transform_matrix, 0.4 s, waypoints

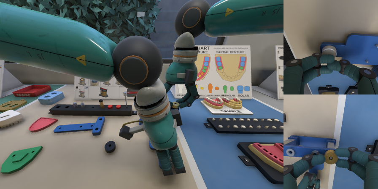R 467 -114 883, 0 -1 -100, 13 -99 1, 18, tips 0 -19 129, 12 16 131, -12 16 131. L 337 -74 824, -1 -35 -94, 100 -1 -1, 0, tips 0 2 127, 12 -2 128, -12 -3 129. Base. Head 0 28. Camera 199 0 1070, 88 0 -47, 0 -100 0
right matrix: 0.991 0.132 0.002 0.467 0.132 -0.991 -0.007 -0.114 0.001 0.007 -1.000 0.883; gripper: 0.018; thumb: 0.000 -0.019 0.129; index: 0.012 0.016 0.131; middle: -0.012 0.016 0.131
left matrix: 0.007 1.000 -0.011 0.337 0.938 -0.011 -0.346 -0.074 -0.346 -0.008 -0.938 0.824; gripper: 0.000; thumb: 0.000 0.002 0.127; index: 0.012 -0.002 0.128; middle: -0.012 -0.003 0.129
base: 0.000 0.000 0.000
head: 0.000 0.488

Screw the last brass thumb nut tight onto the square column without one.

right matrix: 0.944 -0.329 0.003 0.467 -0.329 -0.944 -0.004 -0.114 0.004 0.003 -1.000 0.882; gripper: 0.002; thumb: 0.000 -0.007 0.123; index: 0.012 0.005 0.125; middle: -0.012 0.005 0.125
left matrix: 0.007 1.000 -0.011 0.338 0.938 -0.011 -0.347 -0.074 -0.347 -0.008 -0.938 0.821; thumb: 0.000 -0.003 0.124; index: 0.012 0.002 0.127; middle: -0.012 0.002 0.127
